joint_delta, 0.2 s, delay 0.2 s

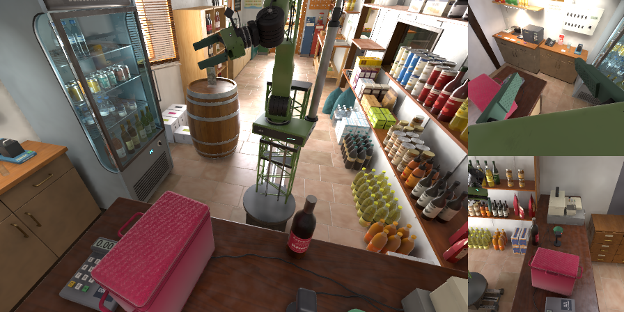R joints -11 6 116 -89 58 -82, 726 -76 639, 60 -74 -29, -68 -67 30, 104. Torso joints 857. Base. Camera 1315 395 796, -69 -40 -61, -50 87 -1

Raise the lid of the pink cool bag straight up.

R543545484487386529472 B500500500
